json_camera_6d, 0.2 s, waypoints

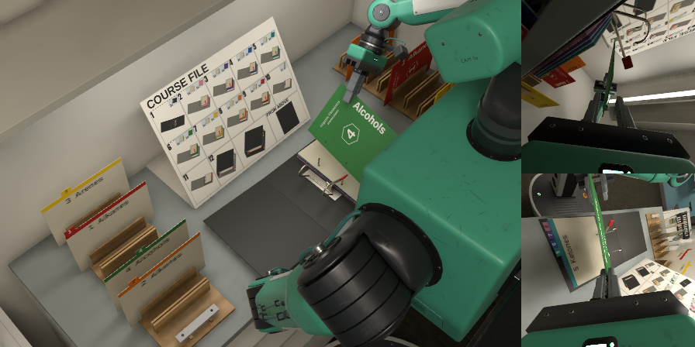R 214 -182 1470, -36 90 25, -63 -4 -77, 2. L 271 16 1412, -30 -91 30, -63 -5 -77, 28. Base. Camera 2086, 0 -61 -79
{"right": {"position": [0.214, -0.182, 1.470], "rotation": [0.684, 0.439, -0.583, -0.633, -0.040, -0.773], "gripper": 0.002}, "left": {"position": [0.271, 0.016, 1.412], "rotation": [-0.714, 0.419, 0.561, -0.634, -0.048, -0.772], "gripper": 0.028}, "base": [0.000, 0.000, 0.000]}

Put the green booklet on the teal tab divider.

{"right": {"position": [0.214, -0.182, 1.470], "rotation": [0.684, 0.437, -0.584, -0.634, -0.042, -0.773], "gripper": 0.000}, "left": {"position": [0.260, -0.012, 1.424], "rotation": [-0.715, 0.422, 0.558, -0.630, -0.040, -0.776], "gripper": 0.021}, "base": [0.000, 0.000, 0.000]}
